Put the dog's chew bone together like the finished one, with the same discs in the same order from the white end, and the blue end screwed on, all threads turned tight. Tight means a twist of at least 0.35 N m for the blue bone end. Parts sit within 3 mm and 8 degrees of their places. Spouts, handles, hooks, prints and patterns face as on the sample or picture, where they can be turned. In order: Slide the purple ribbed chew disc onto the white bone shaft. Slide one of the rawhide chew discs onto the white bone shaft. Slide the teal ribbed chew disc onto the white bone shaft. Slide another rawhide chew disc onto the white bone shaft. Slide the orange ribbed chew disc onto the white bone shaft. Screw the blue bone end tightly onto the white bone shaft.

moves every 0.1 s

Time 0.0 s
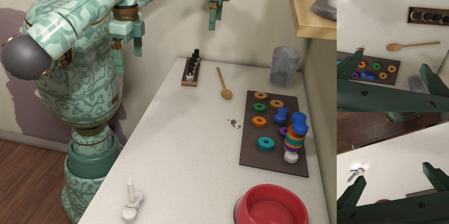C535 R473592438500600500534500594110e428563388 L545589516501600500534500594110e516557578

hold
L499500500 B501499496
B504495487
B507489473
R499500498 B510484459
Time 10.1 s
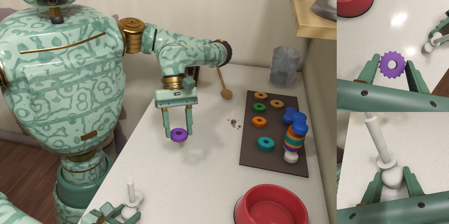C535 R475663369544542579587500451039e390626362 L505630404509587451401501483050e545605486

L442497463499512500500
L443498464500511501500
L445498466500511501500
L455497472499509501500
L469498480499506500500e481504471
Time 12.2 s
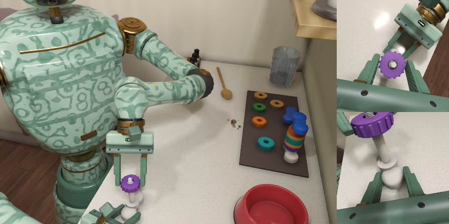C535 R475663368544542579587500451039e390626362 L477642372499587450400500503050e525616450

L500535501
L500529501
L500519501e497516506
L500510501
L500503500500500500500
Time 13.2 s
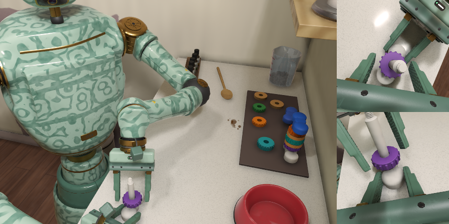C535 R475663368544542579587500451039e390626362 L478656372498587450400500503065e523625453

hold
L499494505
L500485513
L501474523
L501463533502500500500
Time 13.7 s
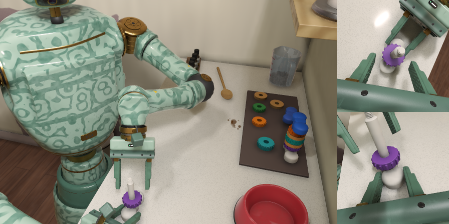C535 R475663368544542579587500451039e390626362 L478648379498587450400500503065e526621455

L505460541504498500500
L514464546505496500500
L526476549508491500508
L538489551511486501500
L546499552513483501500
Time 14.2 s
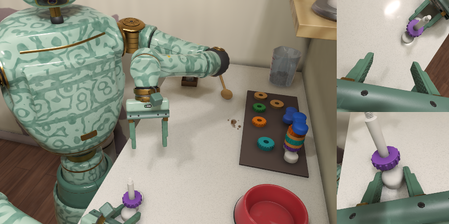C535 R475663368544542579587500451039e390626362 L491635403504592461401500488073e539604467

L549503553514483502500
L549503552514482503500
L549503552514482504500
L549503552512482504500
L549502551510482504500
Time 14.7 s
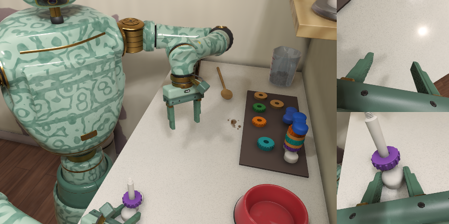C535 R475663368544542579587500451039e390626362 L516637429507598484410499457073e547597496

L548502551508482503500
L548503550505481502500
L549503549502481501500
L550503548499481499500
L550503548497482496500
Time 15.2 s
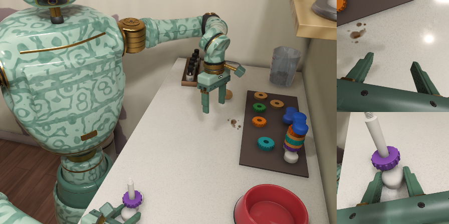C535 R475663368544542579587500451039e390626362 L542639454509599490429499430073e542595528

L550503548495482493500
L551504547494482491500
L551505547494482489500
L551506547494482488500
L551507547494482487500e473496529
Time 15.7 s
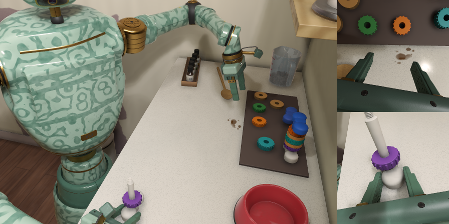C535 R475663368544542579587500451039e390626362 L569641479529594485455500410073e528590552

L551508547495482487500e478501522
L551510547496483488500
L550511547498483491500
L548513547499483493500
L539515540499485495500
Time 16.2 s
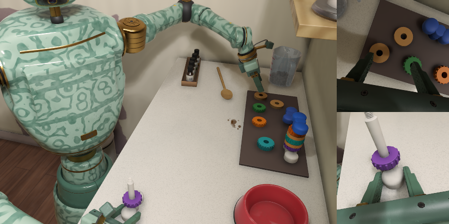C535 R475663369544542579587500451039e390626362 L595647503548587493485500401073e520589559

L526517527500490497500e503506498
L514514514500494498500e504506497
L506507504
hold
hold
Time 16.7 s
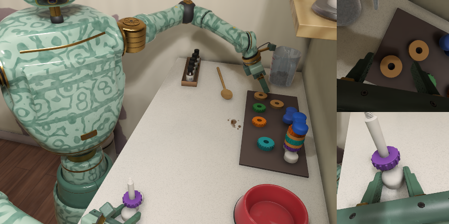C535 R475663368544542579587500451039e390626362 L601652509550586496492500400073e521591559

hold
hold
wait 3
L499506499
L498512499
L498517500
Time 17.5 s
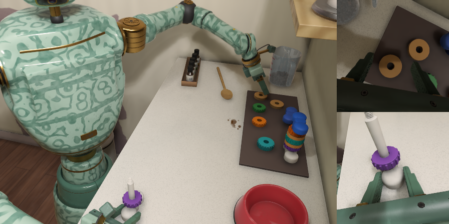C535 R475663368544542579587500451039e390626362 L600655508550586496492500400073e522591558

L498518500
L497517500
L497514500
L498509500
L499503500500500500474
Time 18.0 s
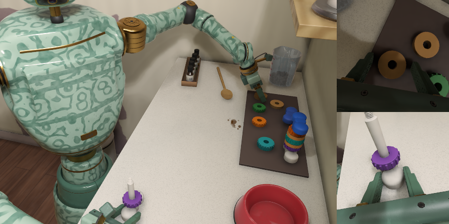C535 R475663368544542579587500451039e390626362 L600662508550586496492500400073e523591557

hold
hold
hold
L500497500
L500487500
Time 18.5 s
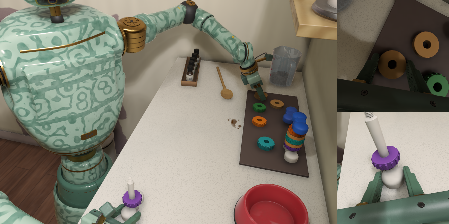C535 R475663368544542579587500451039e390626362 L600662508550586496492500400052e523591557

L497475497500501500500
L486466485500505501500
L474463470500509501500e494499505
L465469458500513502500e498502502
L460476453500515502500
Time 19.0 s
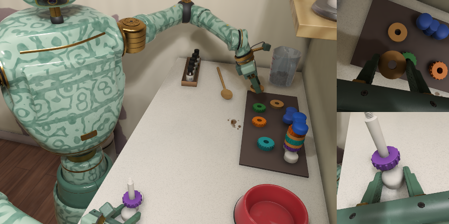C535 R475663368544542579587500451039e390626362 L588646494548587489478500402052e520590559

L457480450501516503500
L455482449501516504500
L454484448501517505500
L454486448502517505500
L454488448502517505500
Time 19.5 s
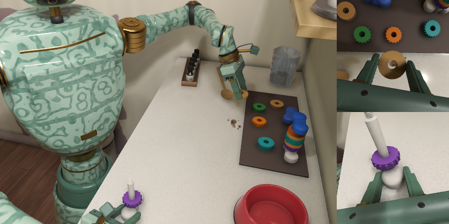C535 R475663369544542579587500451039e390626362 L565637468538590479451501413052e528590552

L453490448502517505500
L453492449502517504500
L453493449501516502500
L454494448500516501500
L454494448500517501500e522505443
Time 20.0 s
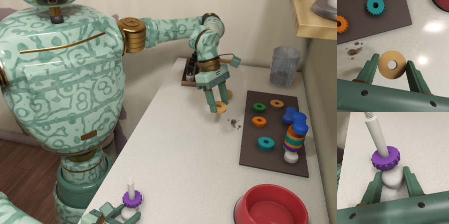C535 R475663369544542579587500451039e390626362 L543634444527592473429500429052e542595528

L454495449500517501500e517500440
L454495449499517500500
L454495449497516499500
L455495449496516498500
L454495448495517499500
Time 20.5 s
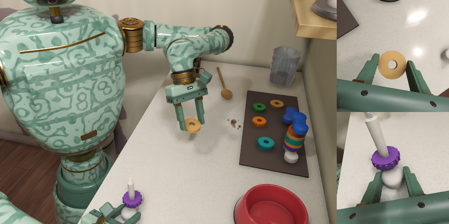C535 R475663368544542579587500451039e390626362 L516631415519591464410501456052e547596495

L454495448495517499500
L454495448495516499500
L454494448495516499500
L454495449495517499500
L455495450495517500500
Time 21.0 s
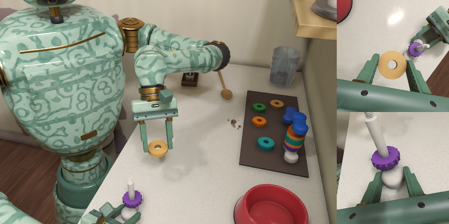C535 R475663368544542579587500451039e390626362 L492629388508588453401501485052e539598465

L458497453496516500500
L462501458497513501500
L474509471498509501500
L486514484498505501500
L496511494499502500500
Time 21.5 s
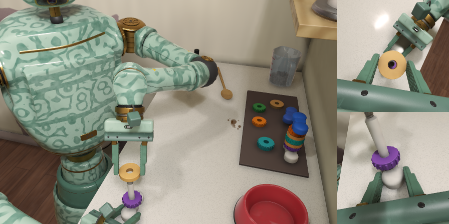C535 R475663368544542579587500451039e390626362 L477632372498587450400500503052e527603449

hold
L500500500
hold
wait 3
L501500502
hold
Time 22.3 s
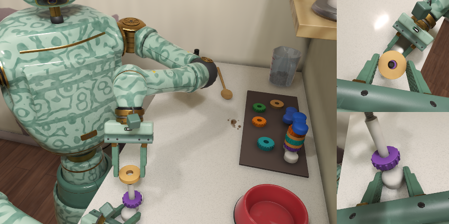C535 R475663368544542579587500451039e390626362 L478633372499587450400500503052e527604449

L500499501
hold
hold
L499505501
L498511501
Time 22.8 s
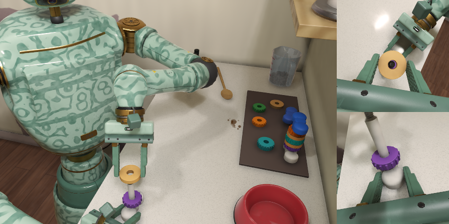C535 R475663368544542579587500451039e390626362 L478633372499587450400500503052e527605449

L498513501
L499513501
L500515501e499515502
L500518500
L499525500
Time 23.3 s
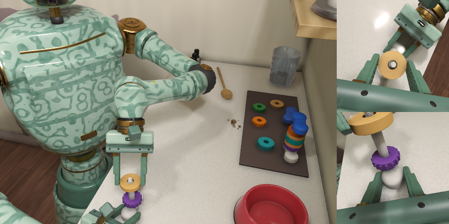C535 R475663368544542579587500451039e390626362 L477641372498587450400500503052e526611450

L499529501
L500525501
L500516501
L500508501
hold
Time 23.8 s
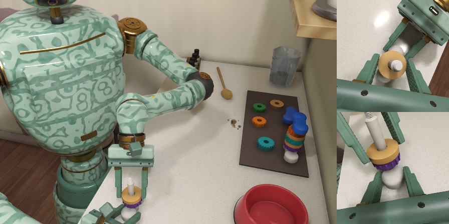C535 R475663368544542579587500451039e390626362 L477652372499587450400500503052e525618452

hold
hold
L500499501500500500515
hold
hold
hold
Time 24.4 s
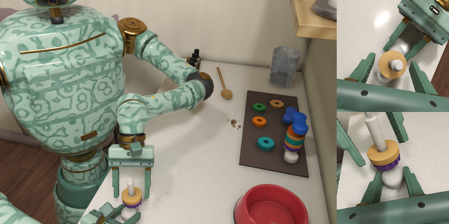C535 R475663368544542579587500451039e390626362 L477652372499587450400500503067e525618452

L499494504
L500484510
L501472519
L504460527
L515461532500497500500
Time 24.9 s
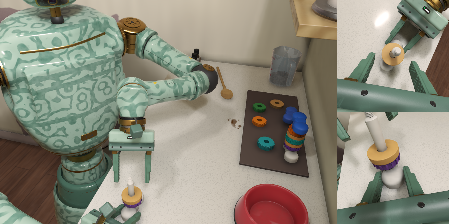C535 R475663368544542579587500451039e390626362 L478642379499586450400500503067e530611454

L533473534500492500500
L549488533501487500508
L559498531501485500500
L562503529501485500500e519503551
L562505529500484500500
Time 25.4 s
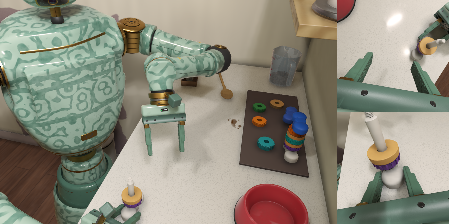C535 R475663368544542579587500451039e390626362 L503635395509587451402500482075e542606476

L562506529500484500500
L562507529500484500500
L562507529501484499500
L562508529501484499500
L561509529500484500500
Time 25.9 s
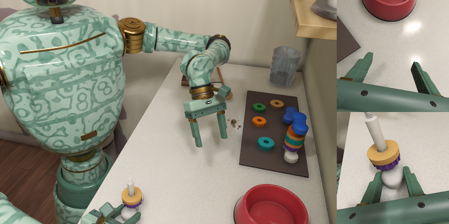C535 R475663368544542579587500451039e390626362 L536639410523587455411500455075e546606501

L561510529500484500500
L561510529500485499500
L560511529500485499500
L559512528500485499500
L558514528500485500500
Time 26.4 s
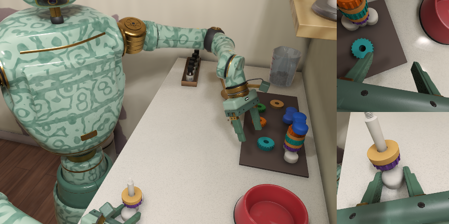C535 R475663368544542579587500451039e390626362 L568645425534587463427500432075e545604516

L548515524500487500500
L532517517501491499500
L517514508501495499500
hold
L500501500
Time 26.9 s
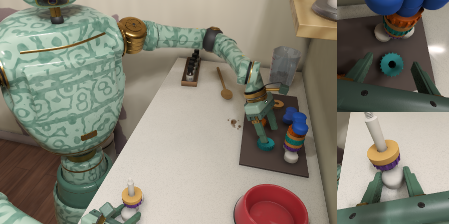C535 R475663368544542579587500451039e390626362 L584652432539587469437500422075e544606519

hold
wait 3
L498499500
hold
hold
hold
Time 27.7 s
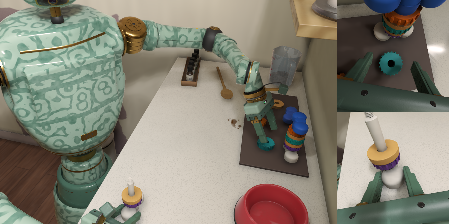C535 R475663368544542579587500451039e390626362 L583652432539587469437500422075e544606519

L500509500
L500519500
L500524500
L500521500
L499513500
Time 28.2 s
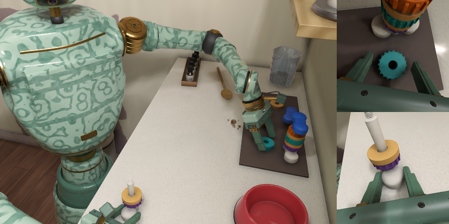C535 R475663368544542579587500451039e390626362 L583661431539587469437500422075e544608518

L499504500499500500474
hold
hold
hold
L500498500
L499488500
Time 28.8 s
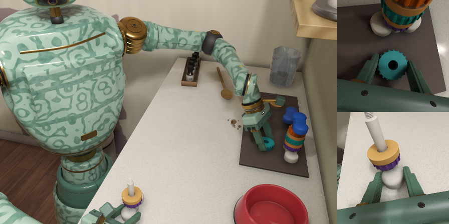C535 R475663368544542579587500451039e390626362 L583662431539587468437500422053e544609518

L496475498500501500500
L483466491500504500500
L468463481500508500500
L455468473500512500500e504494487
L447475469500514500500e505495480
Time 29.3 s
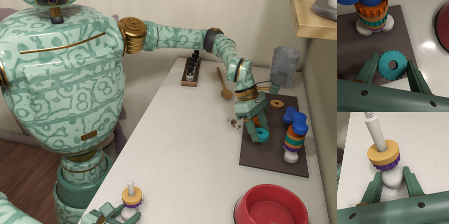C535 R475663368544542579587500451039e390626362 L571647425536586464429500429053e545605515

L444479468500514500500
L443481467500514500500
L442482467500514501500
L442484467500515501500
L442485467500515500500
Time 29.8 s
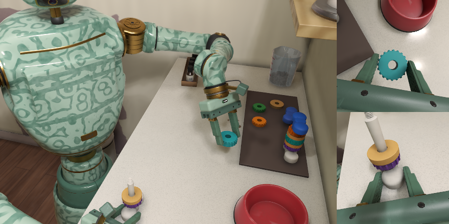C535 R475663368544542579587500451039e390626362 L544638409527587457415500447053e547605499

L442486467500515500500
L442488467500514500500
L442489467500514500500
L442490468500515501500
L441491468499515501500
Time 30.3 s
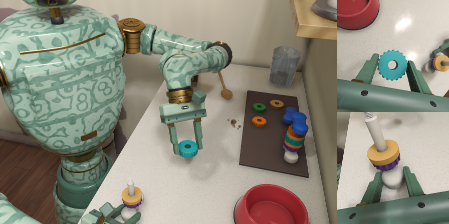C535 R475663368544542579587500451039e390626362 L511631390513587452403501474053e542603474

L441492468499515501500
L442492468499515500500
L445494470499514500500
L451498473499512500500
L466506482499508501500
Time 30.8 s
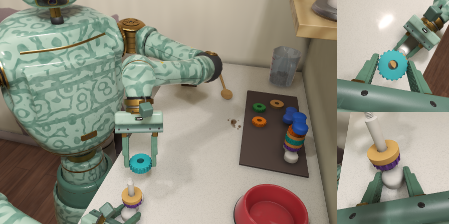C535 R475663368544542579587500451039e390626362 L482628374501587450400501499053e529601451

L482513491500505501500
L494511497
hold
hold
hold
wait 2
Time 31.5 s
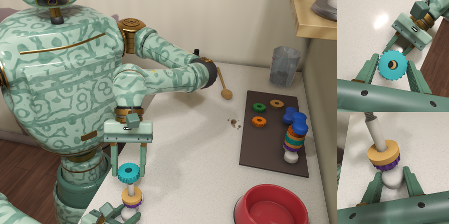C535 R475663368544542579587500451039e390626362 L477632372498587450400500504053e527604448

L501500501
hold
hold
hold
L500504501
L500509501
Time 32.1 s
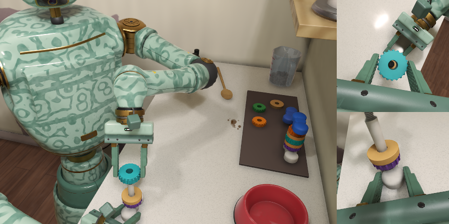C535 R475663368544542579587500451039e390626362 L477634372498587450400500503053e527605448

L500511501
L499511500
L499512500
L499514501e498514503
L500519501
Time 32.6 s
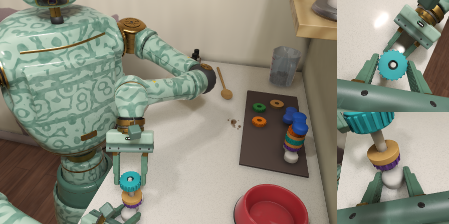C535 R475663368544542579587500451039e390626362 L477641372498587450400500503053e526610449

L500524501
L500521501
L500514501
L500506501
hold
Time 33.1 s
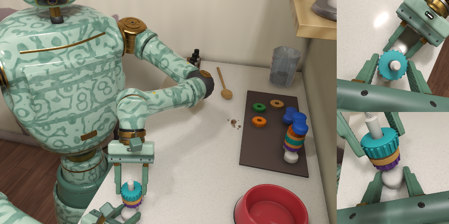C535 R475663368544542579587500451039e390626362 L477649372498587450400500504053e526617451

hold
L499500500500500500515
hold
L500499501
L500499501
L500497502
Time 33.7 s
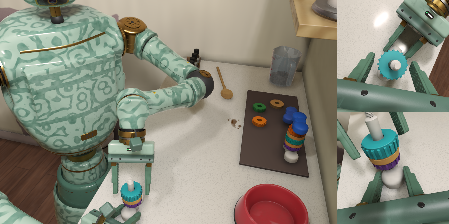C535 R475663368544542579587500451039e390626362 L477649372498587450400500504068e526616451

L500490508
L501481516
L504471527500498500500
L510465536501495499500
L525473542502487499500
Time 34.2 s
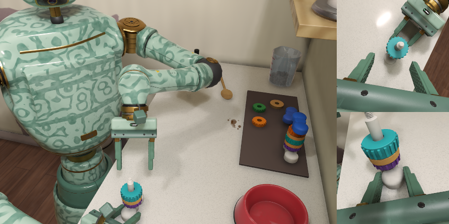C535 R475663368544542579587500451039e390626362 L481636384501587450400500498068e532608456

L540486544503480500504
L550496545504475501500
L553501544505473501500
L554503544505472501500
L554503544505472502500
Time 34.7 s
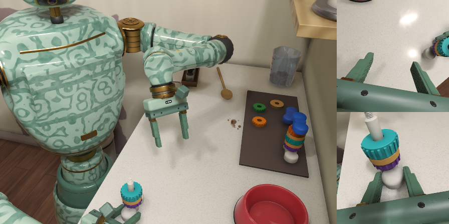C535 R475663368544542579587500451039e390626362 L507635407520590461411499454072e544598478

L554503544505472502500
L554503544504472502500
L553503545503472502500
L553503545503471502500
L553503545502471501500
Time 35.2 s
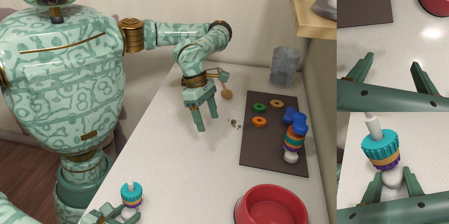C535 R475663368544542579587500451039e390626362 L532637427530592477440499420072e547594504

L553503544501472500500
L553503545501472499500
L553503545501472498500
L553504544500472497500
L552505544500472496500
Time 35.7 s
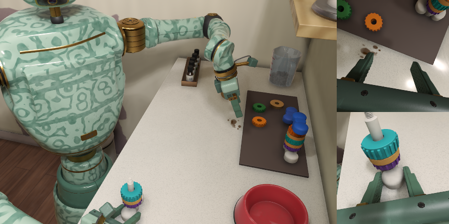C535 R475663368544542579587500451039e390626362 L562639452539592496492499400072e544594524

L552505545501472495500
L552506545501472495500
L552508545501472495500
L551509545502472495500
L550510545502473496500
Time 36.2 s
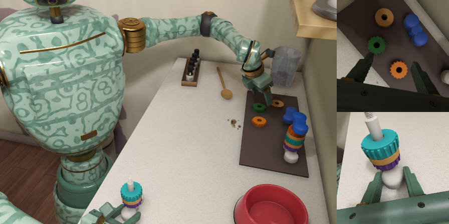C535 R475663368544542579587500451039e390626362 L589643475542589519541500409072e541595531

L549512544502473496500
L548513543502473497500
L544515540502475498500
L533516530501482498500
L520516519501489498500
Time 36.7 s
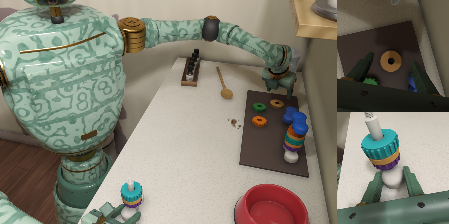C535 R475663368544542579587500451039e390626362 L610650492534587536572500431072e543597526

L509510508501495499500
L502504503
hold
hold
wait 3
L499499499
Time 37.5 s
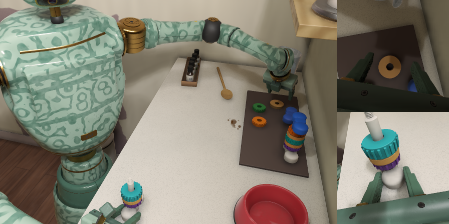C535 R475663368544542579587500451039e390626362 L612652495533587538575500434072e543598524

hold
hold
hold
L499509500
L498519499
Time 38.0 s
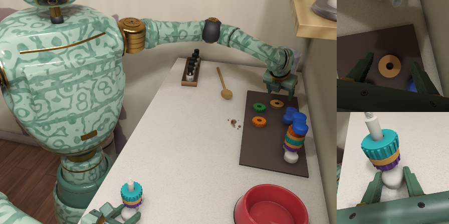C535 R475663368544542579587500451039e390626362 L612653494533587538575500434072e543599524

L497524499
L497522499
L498513500
L499504500499500500474
hold
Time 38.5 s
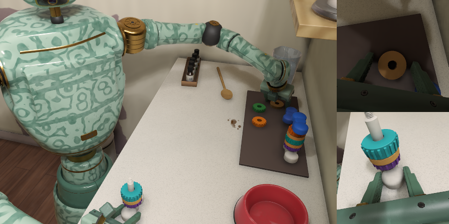C535 R475663368544542579587500451039e390626362 L611662494533587538575500434068e543601523

hold
hold
L499498500
L499487500
L497475498500501500500
L486466487500507500500
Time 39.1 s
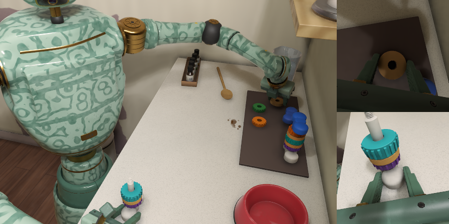C535 R475663368544542579587500451039e390626362 L611657493533587537575500434051e543600524

L474464474500515500500
L464468464500521500500
L457475458500524500500
L454480455500525500500
L453482454500526501500e502494497
